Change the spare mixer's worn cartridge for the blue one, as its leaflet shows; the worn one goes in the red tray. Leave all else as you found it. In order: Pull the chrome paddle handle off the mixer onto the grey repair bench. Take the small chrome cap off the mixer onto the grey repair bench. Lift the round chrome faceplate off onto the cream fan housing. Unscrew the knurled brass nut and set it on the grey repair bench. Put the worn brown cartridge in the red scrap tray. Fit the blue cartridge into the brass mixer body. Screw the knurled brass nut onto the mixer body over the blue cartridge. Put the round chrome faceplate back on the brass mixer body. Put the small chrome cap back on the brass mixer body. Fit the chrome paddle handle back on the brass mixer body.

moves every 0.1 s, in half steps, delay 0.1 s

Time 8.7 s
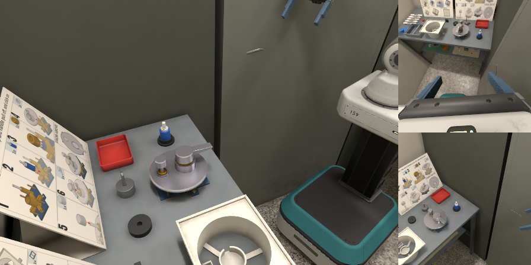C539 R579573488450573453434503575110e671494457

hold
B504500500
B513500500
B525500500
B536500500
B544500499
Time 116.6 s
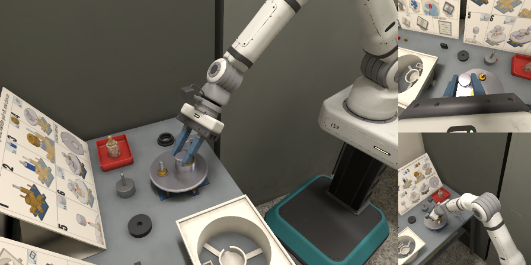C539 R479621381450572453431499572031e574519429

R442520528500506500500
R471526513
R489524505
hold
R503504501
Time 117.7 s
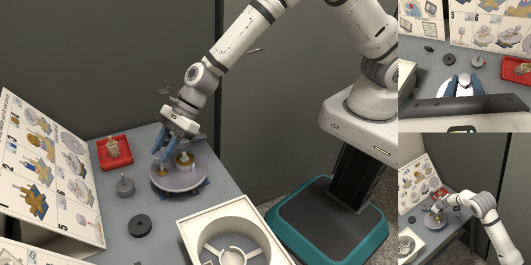C539 R469627385449572454433500574031e568525430

R500522500
R501526502
R501524502
R501518502
hold
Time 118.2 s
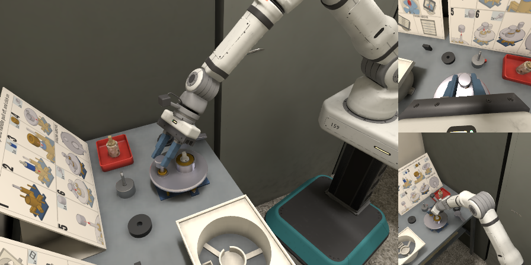C539 R469631385448571454433500574031e566527430

hold
R500506500
R500498500
R500496500
hold
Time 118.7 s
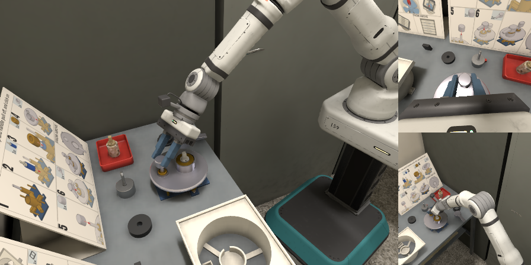C539 R469631385449572454433500574031e566526430

hold
R500496500500500500523
hold
hold
hold
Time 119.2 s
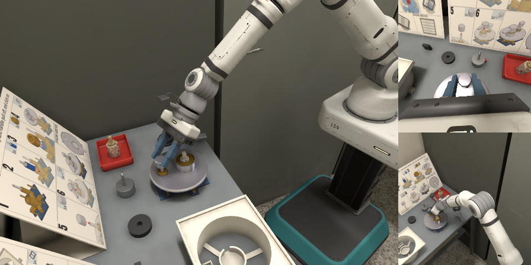C539 R469630385449573454433500574046e567526430

hold
hold
R500498500
R500480500
R502460505500502500518
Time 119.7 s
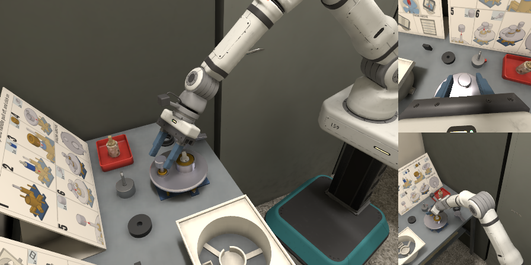C539 R468628385449573454433500574054e567526430

R512454527502516499500
R521462552505530496500
R528478568505538496500
R529492575505538496500
R533504577504538494500
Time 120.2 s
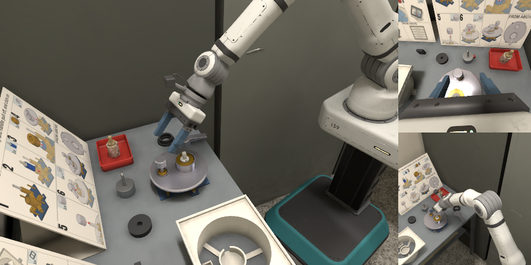C539 R474622399441575471455499589072e576517433

R532508576505538496500
R532514576504540498500
R533522577504540498500
R533532577502540499500
R534538577501538502500
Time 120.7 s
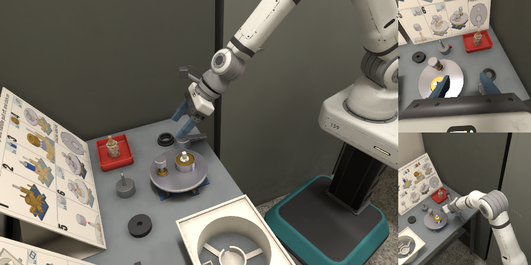C539 R481625417437577492484498599072e581513435

R532552571500538504500
R529566566498538505500
R520578550498536505500
R512576532496528506500
R507552515497516503500
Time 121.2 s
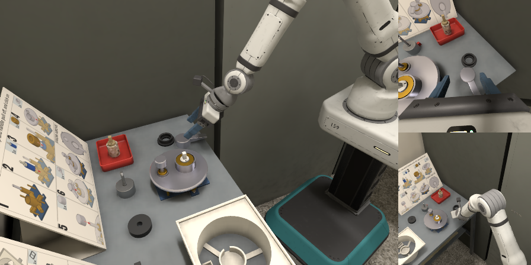C539 R487643431434574510516500599072e573519435

hold
R501502502500502500500
hold
R500500500
R492508501
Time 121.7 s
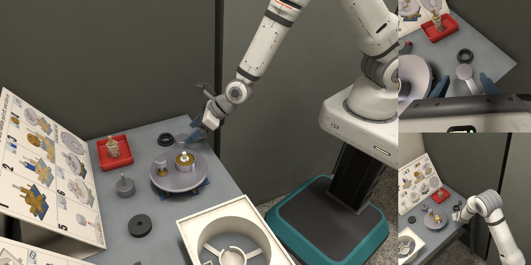C539 R487644432434574511517500599072e571520435

R476528504500502500500
R464544507
R466542507502502499500
R478524505
R492510501
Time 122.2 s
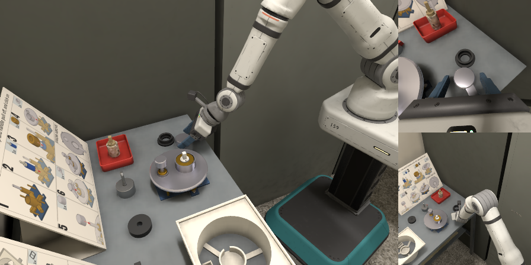C539 R480652433435575513518499598072e564528434

R498502501
hold
R500498500500500500460
R500500500500500500460
R500500500500500500460
hold
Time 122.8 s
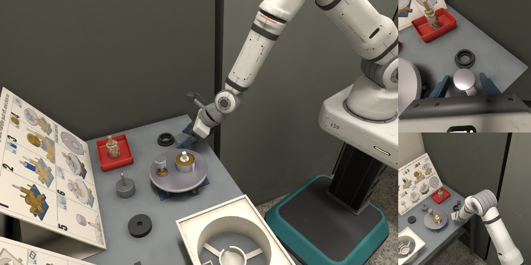C539 R480653433435574513518499598058e564528434

R500498500500500500460
R500498500500500500460
R500500500500500500490
R500500500500500500490
R500500500500500500490
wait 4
R500468500
